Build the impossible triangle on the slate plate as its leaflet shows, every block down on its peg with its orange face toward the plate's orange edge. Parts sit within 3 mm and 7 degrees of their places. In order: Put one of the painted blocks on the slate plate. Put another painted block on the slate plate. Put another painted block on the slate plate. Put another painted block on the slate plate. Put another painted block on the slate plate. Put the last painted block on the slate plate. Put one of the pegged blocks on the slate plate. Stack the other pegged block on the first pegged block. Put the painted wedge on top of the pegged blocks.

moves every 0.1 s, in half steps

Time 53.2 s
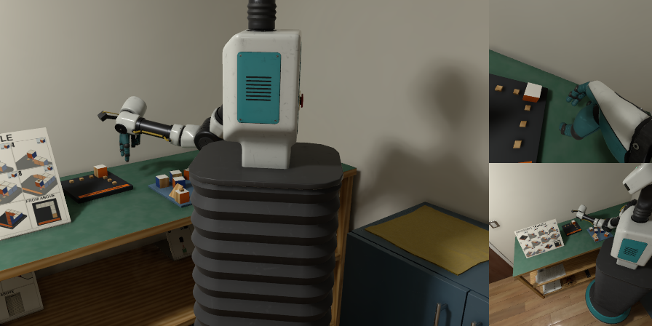C519 R393634673493600500473498596046t515516625i524578626m506577626r490540566l479539560e475600614

R626498502497554508500
R625500501497552508500
R626504498500554509500
R625504494501554508500
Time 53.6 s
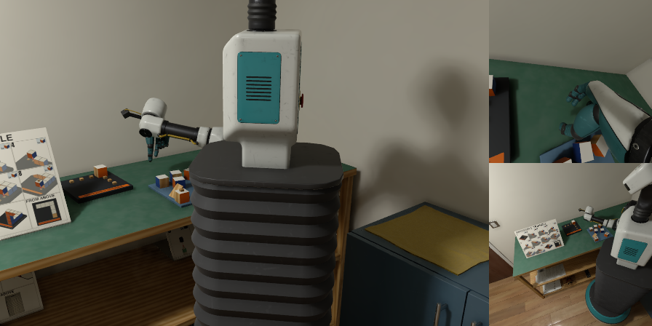C519 R414635674487599502503499600046t515516625i524578626m506577626r490540566l479539560e497603620

R625508490501554508500
R623510486501552506500
R614514481501548506500
R595514481500540504500
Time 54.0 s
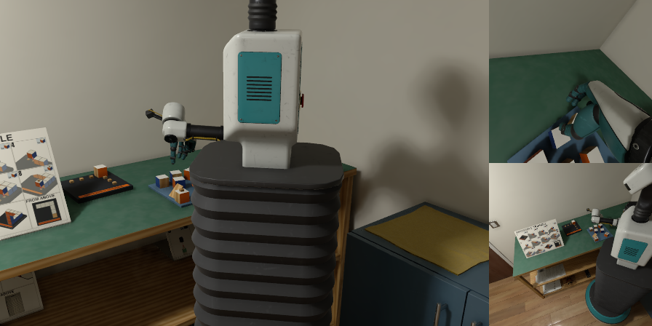C519 R440637672483598509541499591046t515516625i524578626m506577626r490540566l479539560e517598627

R569512482500530504500
R543508487501520502500
R523504492500512500500
R509500496
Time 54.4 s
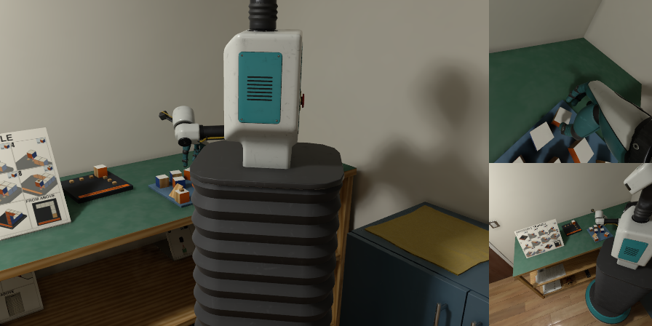C519 R450639669482598512554500584046t515516625i524578626m506577626r490540566l479539560e525594629

hold
hold
hold
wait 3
R496500500
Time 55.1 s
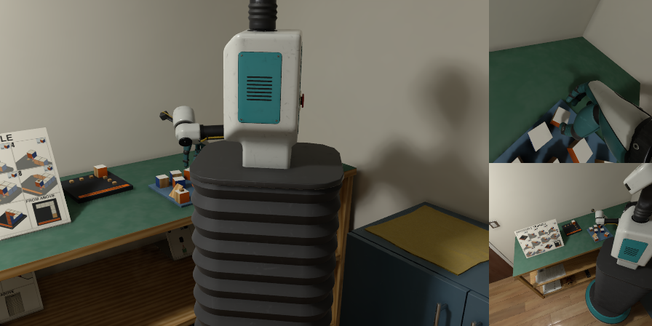C519 R451639669482598512555500584046t515516625i524578626m506577626r490540566l479539560e525593630

hold
hold
hold
R494504496500502500500
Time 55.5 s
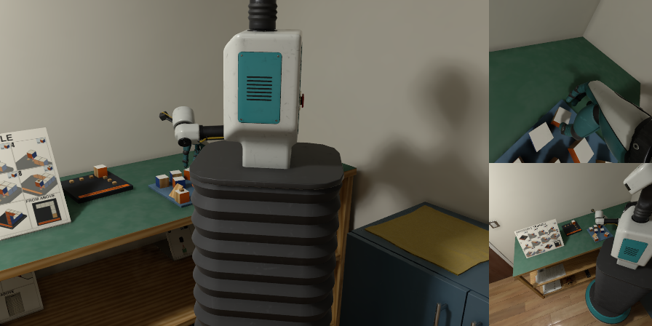C519 R450639670482598512555500584046t515516625i524578626m506577626r490540566l479539560e524594629

R491512495
R491526495
R497534497
R498532496
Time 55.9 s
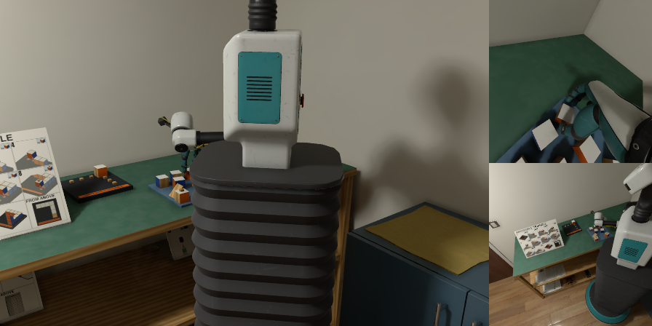C519 R449645669483598511555500583046t515516625i524578626m506577626r490540566l479539560e522598625

R499526498
R499518498
R499510498
R499504498
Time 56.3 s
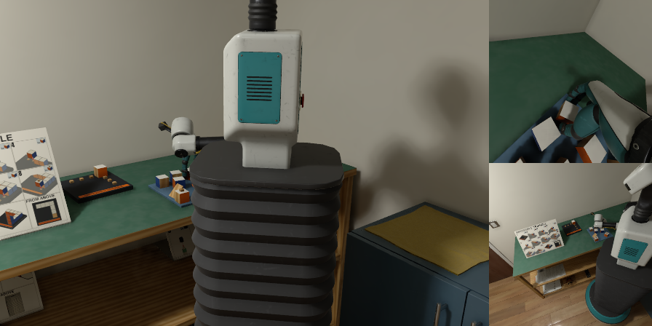C519 R449649669483598512555500583046t515516625i524578626m506577626r490540566l479539560e522601622

hold
hold
hold
Rt500512500i500486500m500488500
Rm500487500
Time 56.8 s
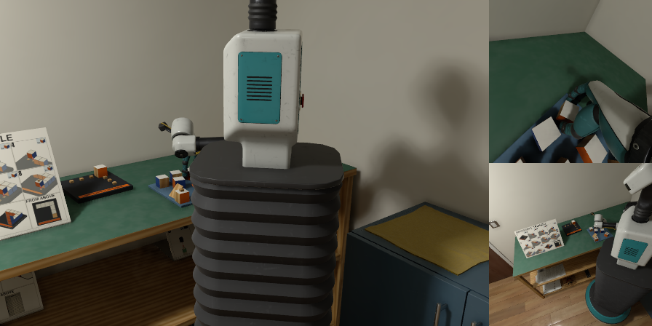C519 R449649669482598512555500583034t515522625i524571626m506571626r490540566l479539560e522601621

Rt500512499i499490499m500488499
Rt500504499m500498499
Rt501512497i499494498m500497498r500500498l500501498
Rt502518495i499491497m500494496r500500497l501500497
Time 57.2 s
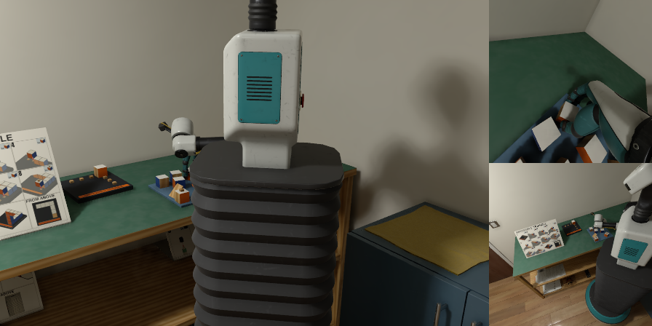C519 R449649669482598512555500583032t515521625i524568626m506569626r490540566l479539559e522601621

R499490498t502520495i499490497m500492497l501500497
R499476498r500500497l501500497
R497454499r500500497
R494432501499498498500l500500498
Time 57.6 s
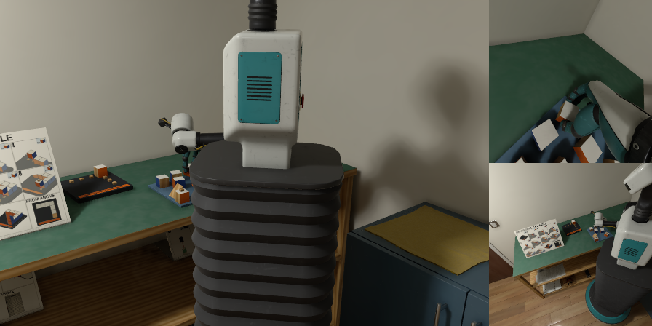C519 R449643669482598512555500583031t515523624i524568626m507569625r490540561l479539555e522599624

R479422512498490495500r500500497l500500498
R455420527496480491500
R433430541494470487500r500501497l500501498
R423438548493466485500
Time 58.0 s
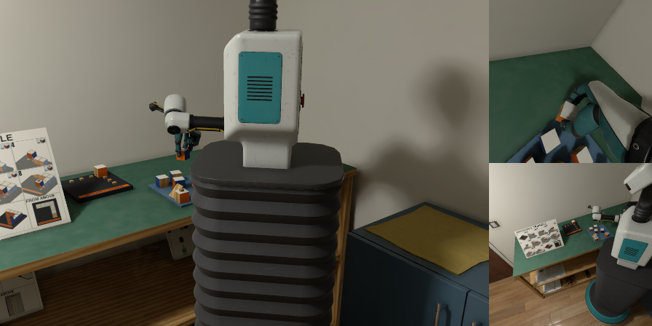C519 R442631674486599507546500589031t515523624i524568626m507569625r490540559l479540553e516592633

R429448543493468485500
R443456534495474489500r500501499l500501499
R463470521497482493500
hold
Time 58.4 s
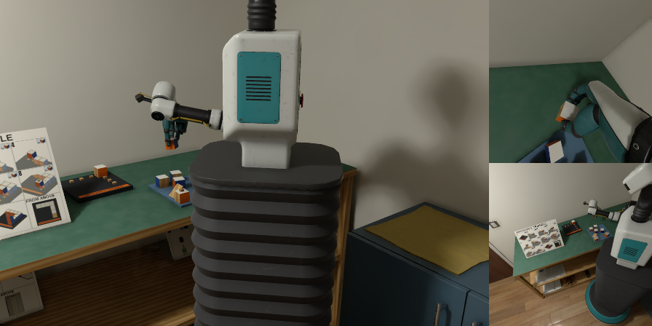C519 R431623681494600501528501596031t515523624i524568626m507569625r490541557l478541552e503592634

R496494500502496499500m499492497r499501499l500501499
hold
hold
B500500501
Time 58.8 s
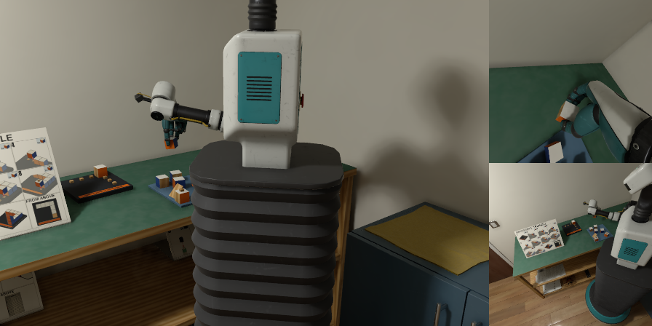C519 R430623681494600502527500596031t515523624i524568626m506569625r490542556l478542551e503592633

B500500511
B499499528
B499498546
B498497557
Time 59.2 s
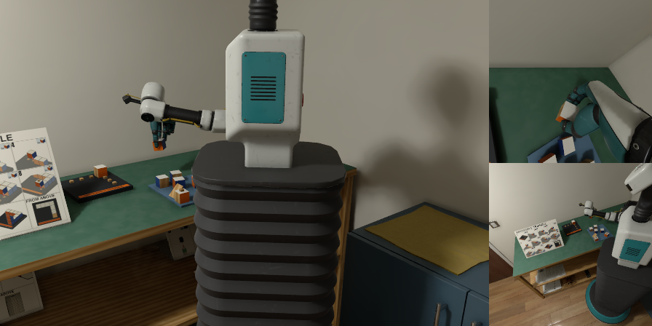C519 R417622674494600501518500598031t515523624i524568626m506569625r490542556l478542551e496592634

B498498560
B498498556
B499498542
B500499523
